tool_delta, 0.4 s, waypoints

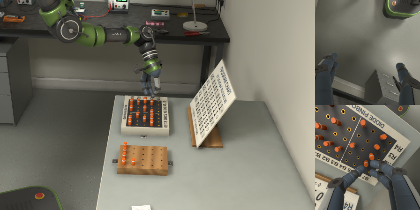R 14 806 1607, 0 100 0, -59 0 81, 9, tips 0 -14 146, 12 14 146, -12 10 147. L -453 757 2270, 0 100 0, -91 0 -41, 126, tips 0 75 145, 12 -74 147, -12 -74 147. Base. Camera 895, 2 47 88, 100 -5 0

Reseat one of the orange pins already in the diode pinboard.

R519513499500500500491t500508500i500492501m500494500 L500500500500500500500 B500500500
